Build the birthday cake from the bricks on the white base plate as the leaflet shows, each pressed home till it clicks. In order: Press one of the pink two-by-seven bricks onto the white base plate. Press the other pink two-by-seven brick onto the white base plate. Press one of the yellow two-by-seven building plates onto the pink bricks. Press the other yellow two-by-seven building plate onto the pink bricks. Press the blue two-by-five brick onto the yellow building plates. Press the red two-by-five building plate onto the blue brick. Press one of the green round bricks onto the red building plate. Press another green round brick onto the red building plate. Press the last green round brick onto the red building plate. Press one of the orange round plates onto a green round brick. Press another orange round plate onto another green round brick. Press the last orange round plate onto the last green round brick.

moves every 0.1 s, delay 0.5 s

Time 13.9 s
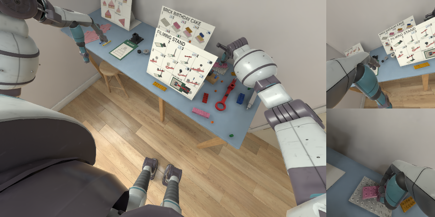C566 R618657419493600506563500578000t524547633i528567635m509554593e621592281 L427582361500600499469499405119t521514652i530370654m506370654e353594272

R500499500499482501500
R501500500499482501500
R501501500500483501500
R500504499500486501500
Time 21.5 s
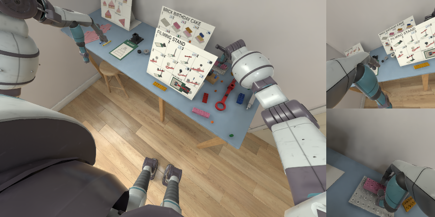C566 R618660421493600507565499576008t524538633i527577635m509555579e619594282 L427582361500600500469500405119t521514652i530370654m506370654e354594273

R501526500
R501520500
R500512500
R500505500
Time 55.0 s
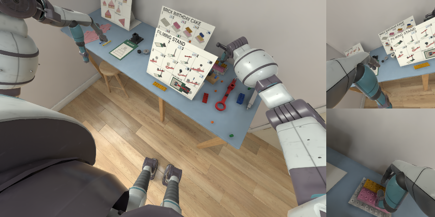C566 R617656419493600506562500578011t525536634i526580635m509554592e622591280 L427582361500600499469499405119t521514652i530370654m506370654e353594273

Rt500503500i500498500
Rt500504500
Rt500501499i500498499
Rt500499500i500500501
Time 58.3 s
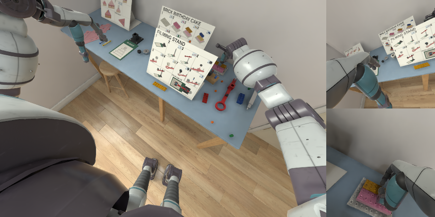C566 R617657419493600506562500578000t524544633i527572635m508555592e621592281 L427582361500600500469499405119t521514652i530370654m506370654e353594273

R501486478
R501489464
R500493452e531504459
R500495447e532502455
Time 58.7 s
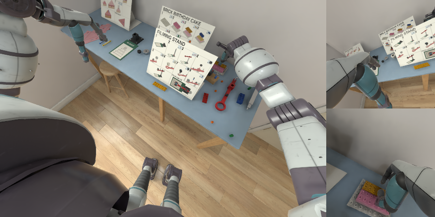C566 R617653419493600506562500578010t524536633i526581635m508555593e623591280 L427581361500600499469499405119t521514652i530370654m506370654e353594273

R499496445e530501455
R497498445e526501455
R491498446e522500458
R484498448499501501500e517500462
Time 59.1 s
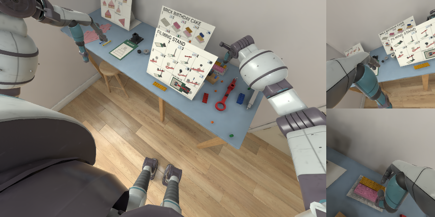C566 R617648405494600506562499578011t524536633i526581635m508555593e632592268 L427581361500600499469499405119t521514652i530370654m506370654e353594273

R476501451e512502469
R469502456e507504476
R462503461498500501500e502507483
R458503465498501501500e498509489
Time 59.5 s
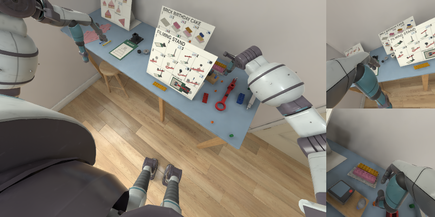C566 R616646383494600507562498578011t524536633i526581635m508555593e644592249 L427581361500600500469500405119t521514652i530370654m506370654e353594273

R455504466e495511493
R455504467e493513495
R455504467499501501500e492514497
R455504467e490515498
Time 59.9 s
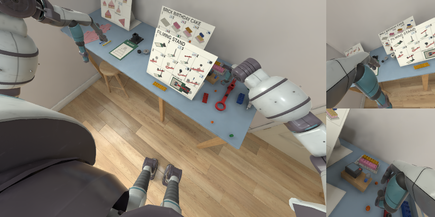C566 R604646364494600507563499577011t524536633i526581635m508555593e647594238 L427581361500600499469500405119t521514652i530370654m506370654e353594273

R455503467499501500500e488516500
R455503467e486517502
R453505470e482520506
R451505476e476523512
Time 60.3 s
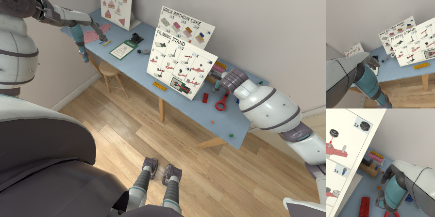C566 R586647350493600506564500577011t524536633i526581635m508555593e645599235 L427581361500600499469499405119t521514652i530370654m506370654e353594273

R448505487e469525521
R446506500499501500500e463525529
R447507512e459522536
R449506522499500500500e458518538
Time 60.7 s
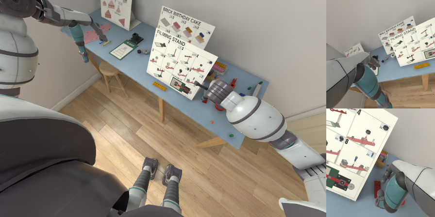C566 R568648336493600507565500576011t524536633i526581635m508555593e639606235 L427581361500600499469499405119t521514652i530370654m506370654e353594273

R452506527e458515538
R453506528500499500500e458511536
R454507528e458509534
R454505530501499500500e458506532
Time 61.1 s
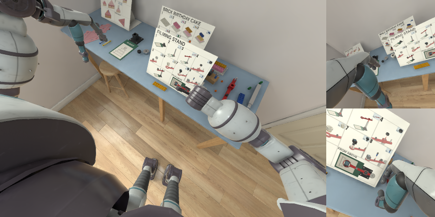C566 R546650335493600506566500575011t524536633i526581635m508555593e625616245 L427581361500600499469499405119t521514652i530370654m506370654e353594273

R455506530501498500500e458504530
R456507532501498500500e460501529
R460508532501497500500e463498527
R464509532501496500500e468496523
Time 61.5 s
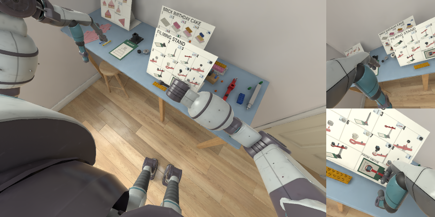C566 R526653347493600505565501576011t524536633i526581635m508555593e607621261 L427581361499600499469499405119t521514652i530370654m506370654e353594273

R471509527501496500500e475496517
R480510519501497501500e483498511
R490508511501498501500e492500504
R497505504
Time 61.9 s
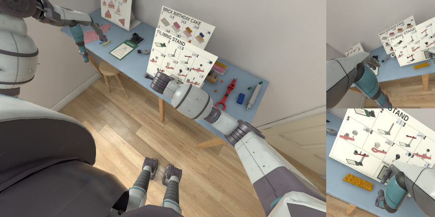C566 R508656360493600505563501578011t524536633i526581635m508555593e590621274 L427581361500600499469499405119t521514652i530370654m506370654e353594273

hold
hold
hold
R503505499500498500500
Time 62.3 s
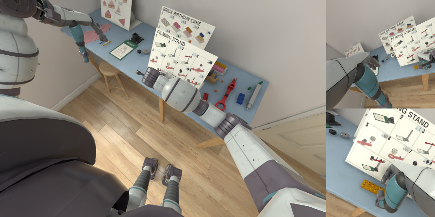C566 R499659368493600504560500580011t524536633i526581635m508555593e582620279 L427582361500600499469499405119t521514652i530370654m506370654e353594273

R505509499500496500500
R504512499
R502511500
R500510500
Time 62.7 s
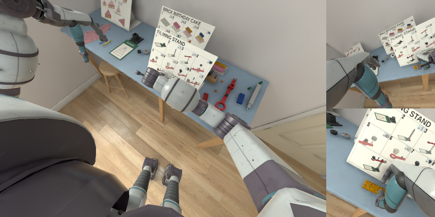C566 R498660369493600505559500580011t524536633i526581635m508555593e581620279 L427582361500600499469499405119t521514652i530370654m506370654e353594273

R500507500
R500504500i500499500
hold
hold
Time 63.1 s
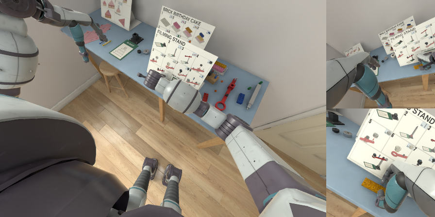C566 R500663368493600505557500582011t524536633i526581635m508555593e583621278 L427582361500600499469499405119t521514652i530370654m506370654e353594273

R501500501t500499502
R501499501
R501499501
hold
hold
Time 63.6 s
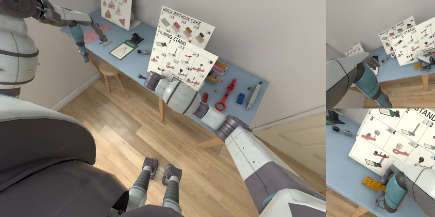C566 R500665368493600505557500582010t524537632i526581636m508555593e583622277 L427582361500600499469499405119t521514652i530370654m506370654e353594273

Rt500503500i500496500
Rt500505500i500495500
Ri500495500
Rt500501499i500498499
Rt501504497i501495497m500500497
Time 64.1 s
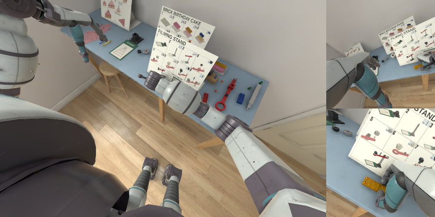C566 R500665368493600505557500582011t524536634i526580636m508555593e583622277 L427582361500600499469499405119t521514652i530370654m506370654e353594273

Rt501507496i502492496m500499496
Rt501508496m500500496
Rt501509496i502491496m500500496
Rt500506498i500494498m500500496
Rt500503499i500496498m500500496
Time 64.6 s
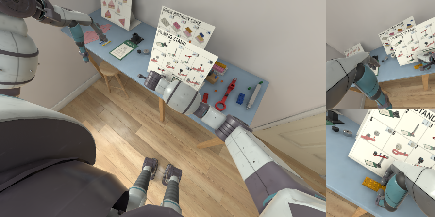C566 R500665368493600505557500582006t524539633i526576636m508554593e583622277 L427582361500600499469499405119t521514652i530370654m506370654e353594273

Rm500500496
R500497500m500500496
R500493500m500500496
R503487498e505495504
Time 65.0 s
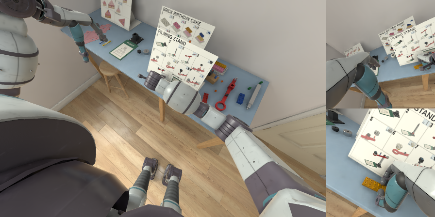C566 R500665368493600505557500582006t524539633i527576635m508554587e583622277 L427582361500600499469499405119t521514652i530370654m506370654e353594273

R507483494m500501498
R517481486
R528484476t501504498i501495498
R538487469499501500500t501505498e539500477
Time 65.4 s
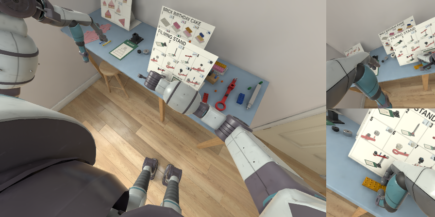C566 R500664368493600505557500582006t524538633i526576635m508554582e583622277 L427582361500600499469499405119t521514652i530370654m506370654e353594273

R543490466t501506498i501494498e543498473
R545492466t500507497i501493497e544496470
R545494465t501508497i502492496e544495466
R545495465t501509497i502491496e544493464
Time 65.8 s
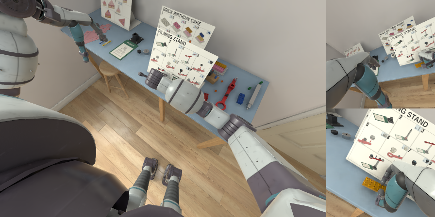C566 R505657364493600505556500583006t524538633i526576635m508555579e591620274 L427582361500600499469499405119t521514652i530370654m506370654e353594273

R545496465e543490462
R546496466e543487460
R546496466t501509496i501491495e543484458
R546496467e542481457
